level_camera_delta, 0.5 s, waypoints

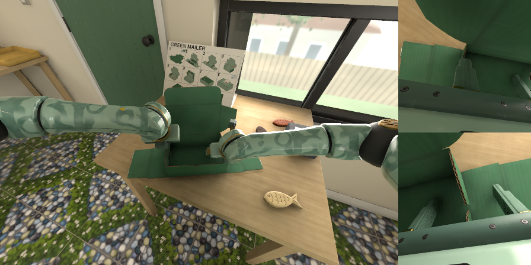R 90 488 370, -3 84 55, 100 0 7, 100. L -119 426 370, -2 89 46, 100 0 5, 0. Base. Head 0 46. Camera 506, 0 71 70, 100 0 0

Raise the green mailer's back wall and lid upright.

R502507502502500498490 L500510495499500500500 B500500500 E499501
